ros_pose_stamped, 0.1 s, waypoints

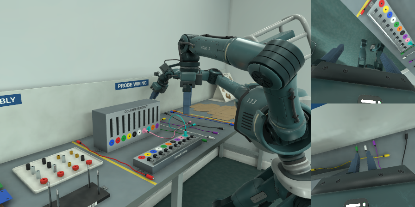R 618 -415 178, 50 -28 -82, -51 -86 -1, 21. L 362 206 278, 0 0 -100, 0 -100 0, 110. Base. Camera 328 935 450, 19 -96 -22, -98 -20 1
right_pose: {position: {x: 0.6182, y: -0.4154, z: 0.1777}, orientation: {x: 0.920, y: -0.252, z: 0.292, w: 0.075}}
right_gripper: {position: 0.0205}
left_pose: {position: {x: 0.3623, y: 0.2055, z: 0.2782}, orientation: {x: 1.000, y: 0.000, z: 0.000, w: 0.000}}
left_gripper: {position: 0.1100}
base: {forward: 0.0000, left: 0.0000, turn_left: 0.000}

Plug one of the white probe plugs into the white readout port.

right_pose: {position: {x: 0.6347, y: -0.4256, z: 0.1470}, orientation: {x: 0.919, y: -0.251, z: 0.294, w: 0.074}}
left_pose: {position: {x: 0.3624, y: 0.2055, z: 0.2783}, orientation: {x: 1.000, y: 0.000, z: 0.000, w: 0.000}}
base: {forward: -0.0001, left: -0.0001, turn_left: 0.000}
